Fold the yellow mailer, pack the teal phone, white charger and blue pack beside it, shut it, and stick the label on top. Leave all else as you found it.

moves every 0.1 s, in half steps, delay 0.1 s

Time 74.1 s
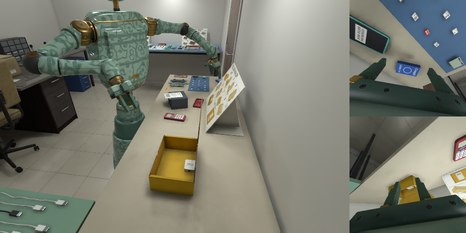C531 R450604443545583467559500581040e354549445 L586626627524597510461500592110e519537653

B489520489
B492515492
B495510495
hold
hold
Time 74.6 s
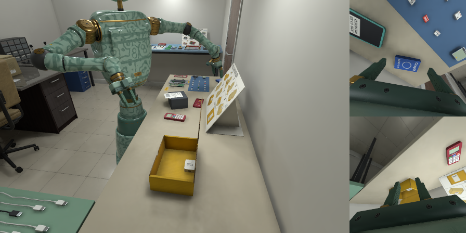C531 R448604453544583465562500578040e353549458 L591626632524597509464500593110e525537660

hold
hold
hold
L530526516500496500500
L557552525500494500500
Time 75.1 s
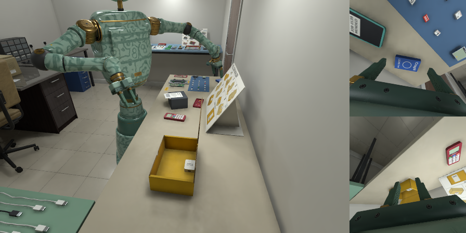C531 R448604453544583466562500578040e353549458 L591626632524597509464500593110e525537660

L550562520500494500500
L531558514
L514540508
L503524503
L500512500
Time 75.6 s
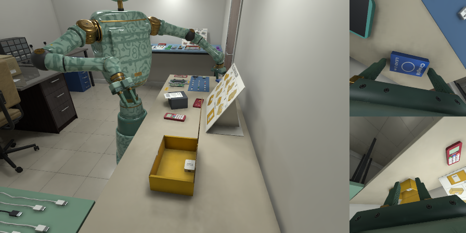C531 R448604453544583466562500578040e353549458 L601640636523597510461500592110e530547647

hold
hold
L499498502500500500474
hold
hold
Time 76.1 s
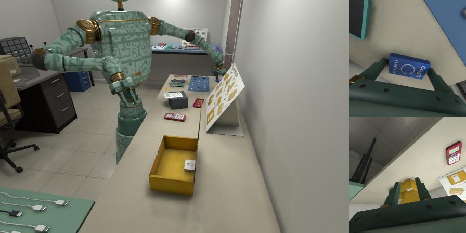C531 R448604453544583466562500578040e353549458 L601641636524597510461500592095e530548646

hold
hold
L500496500500500500493
L500486500500500500504
L500454500
L498430499
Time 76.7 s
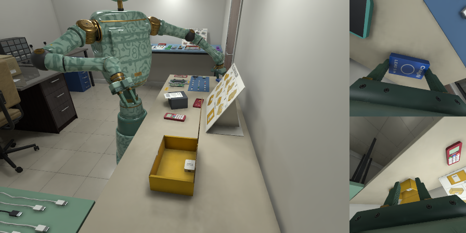C531 R448605453544583466562500578040e353549458 L601639636524597510461500592089e530548647

L497448501
hold
L501498498
hold
hold
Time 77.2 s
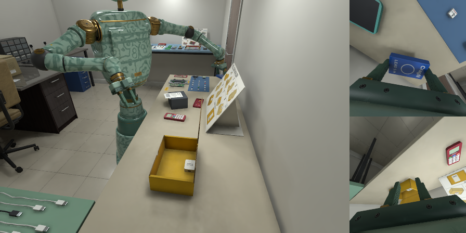C531 R448605453544583466562500578040e353549458 L601631636524597510461500592089e529542652

hold
R477500492504490511510 L476492471501514503500
R455500482508480521520 L452486441500530504500
R447498481511476525500 L441482432502536505500
R447498481512476523510 L441484432501536507500
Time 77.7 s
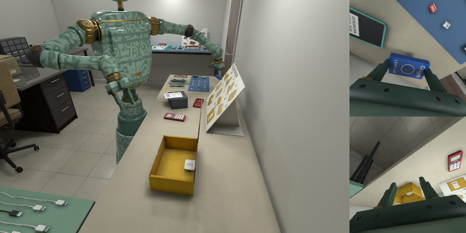C531 R442605450538588473554503584060e350546458 L595629628523597507474499597089e528540655

R449498481511476525500 L443486431501536507500
R449498481509476524509 L443486431501536507500
R447500481509478524500 L442486430501536507500
R447500481511478525510 L441484432501536507500e505492494
R447498481511476525500 L442484430501536507500
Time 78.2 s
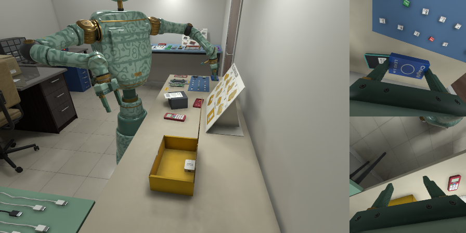C531 R427604445522597488533504594089e344540459 L579625609519598502509497600089e527538657

R449498481511476525510 L442486430501536507500
R451500482511476525500 L443486431501536507500
R453500483509478524500 L443484433501536507500
R470498489504488515500 L443486433503534508500
R490500498502496505500 L441486432503534508500
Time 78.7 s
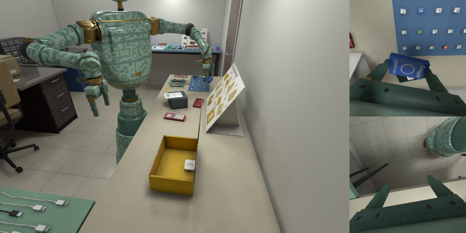C531 R414604440501600500511500599099e344539459 L563621590513599498542497591089e529538653

L443484431501536507500
R500500500 L443484431500536504500
L443484433502534505500e518500451
L443484433501534507500
L443484433499536506500
